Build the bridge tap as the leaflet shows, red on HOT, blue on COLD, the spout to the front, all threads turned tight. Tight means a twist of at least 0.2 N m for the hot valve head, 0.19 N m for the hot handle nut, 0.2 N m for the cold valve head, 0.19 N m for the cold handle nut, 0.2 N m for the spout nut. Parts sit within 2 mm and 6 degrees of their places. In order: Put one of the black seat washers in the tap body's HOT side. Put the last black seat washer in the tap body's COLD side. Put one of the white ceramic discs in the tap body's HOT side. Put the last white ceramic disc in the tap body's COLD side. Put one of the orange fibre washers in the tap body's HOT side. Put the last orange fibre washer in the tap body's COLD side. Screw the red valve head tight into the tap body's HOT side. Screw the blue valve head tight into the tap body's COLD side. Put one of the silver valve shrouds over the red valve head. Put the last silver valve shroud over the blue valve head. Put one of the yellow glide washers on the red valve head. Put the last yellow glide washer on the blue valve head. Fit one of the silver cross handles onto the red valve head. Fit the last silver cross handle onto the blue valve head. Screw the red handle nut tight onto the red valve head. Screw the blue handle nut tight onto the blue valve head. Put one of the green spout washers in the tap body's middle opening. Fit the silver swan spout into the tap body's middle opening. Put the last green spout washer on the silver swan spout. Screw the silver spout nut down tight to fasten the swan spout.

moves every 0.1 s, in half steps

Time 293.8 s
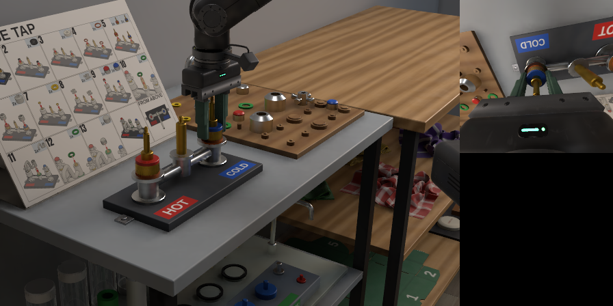C524 R491619545500600500438500422039e558499531

hold
R503500501500510500500
R503500501500552500500
R503500501500594500500
R503500501500614500500
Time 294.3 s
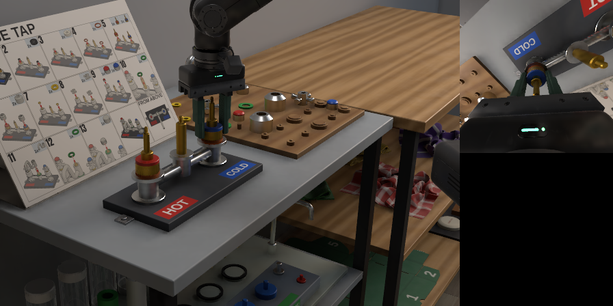C524 R491619545500600500409500459039e558499531

R503500501500620500500
R503500501500620500500
R503500501500618500500
R503500501500620500500
R503500501500620500500
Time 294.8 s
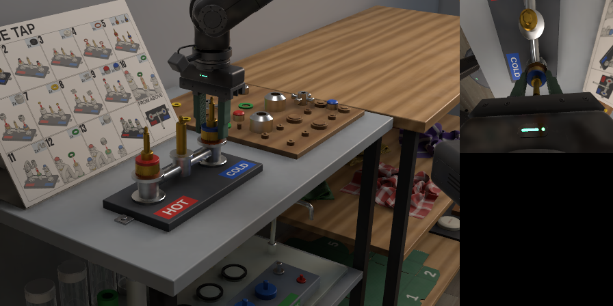C524 R491619545500600500424500565039e558499531

R503500501500620500500
R503500501500620500500
R503500501500620500500
R503500501500618500500
R503500501500618500500
